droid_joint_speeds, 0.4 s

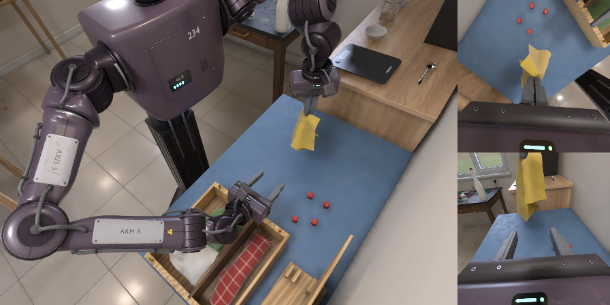R joints 72 51 -114 104 0 36 53, 398 11 216, -10 97 -24, 100 10 -1, 59. L joints 140 47 -129 131 -70 24 -56, 372 196 338, 0 0 -100, -68 -74 0, 2. Torso joints 819. Base. Camera 651 -292 901, -48 34 -80, 69 72 -10

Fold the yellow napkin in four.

[-0.03, 0.00, 0.01, -0.02, 0.03, 0.03, 0.00, 0.46, 0.05, -0.02, -0.06, 0.01, 0.04, 0.01, -0.43, 1.00, 0.000, 0.000, 0.000, 0.000]
